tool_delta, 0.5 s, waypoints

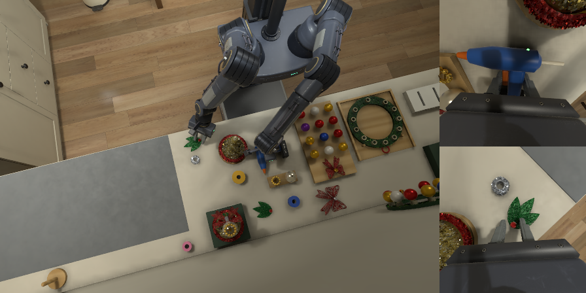R -98 1194 314, -18 91 -38, -91 0 43, 29. L 226 1200 258, 25 97 5, -20 0 98, 42. Base. Camera 2039, 0 97 23, 100 0 0

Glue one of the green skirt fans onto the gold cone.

R499500503500501499488 L500500501501499500498 B500500500
